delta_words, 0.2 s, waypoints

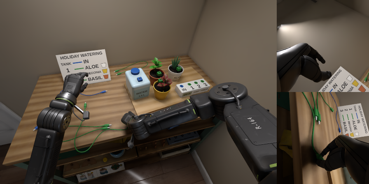R -38 597 320, 22 93 31, -80 -1 60, 1, tips 13 31 104, 13 52 106, 5 37 60, -8 34 53, -18 33 48. L -220 359 396, 2 53 85, -19 83 -52, 14, tips 13 -21 105, 13 -58 105, 6 -37 62, -8 -33 55, -18 -34 49. Base. Head -1 48. Camera 609, 0 74 67, 100 0 0

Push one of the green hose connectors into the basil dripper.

R right 2 up 8 tipaway 0 close 1t501513496i503482494m500500497r500500498l501500499 L right 0t500500500i500500500m500500500r500500500l500500500 B500500500
